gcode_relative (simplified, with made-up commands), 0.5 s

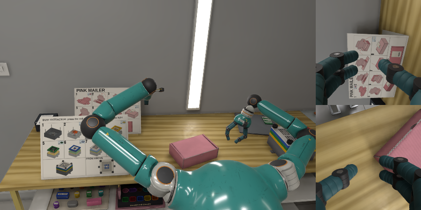R 491 -214 144, -14 39 -91, 33 88 33, 30, tips 0 -24 145, 12 23 147, -12 23 146. L 620 255 362, 82 0 -57, -57 0 -82, 28, tips 0 23 145, 12 -22 147, -12 -22 146. Base. Camera -567 338 944, 87 -11 -48, -11 -99 3

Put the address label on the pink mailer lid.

T1 G91 G1 X-0.1 Y-0.3 Z0.1 A0.0 B0.0 C0.0 S30.3
T2 G91 G1 X0.0 Y0.0 Z0.0 A0.0 B0.0 C0.0 S27.8
M100 (base) 3.3 43.0 0.0
